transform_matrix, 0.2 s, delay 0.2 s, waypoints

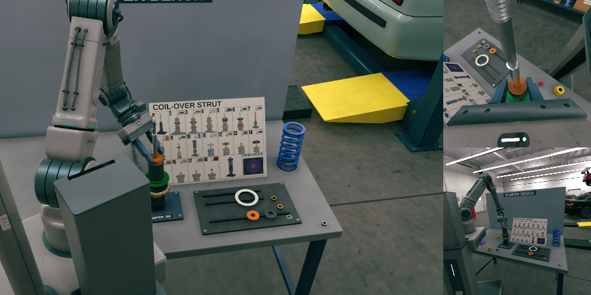R 231 -310 235, -67 -23 -71, -32 95 0, 40. Base. Camera -647 177 1053, 60 -51 -62, -61 -79 6
matrix: -0.669 -0.322 -0.669 0.231 -0.228 0.947 -0.227 -0.310 0.707 0.001 -0.707 0.235; gripper: 0.040
base: 0.000 0.000 0.000

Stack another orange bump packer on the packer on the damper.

matrix: -0.668 -0.319 -0.672 0.232 -0.225 0.948 -0.227 -0.309 0.709 0.000 -0.705 0.236; gripper: 0.056
base: 0.000 0.000 0.001
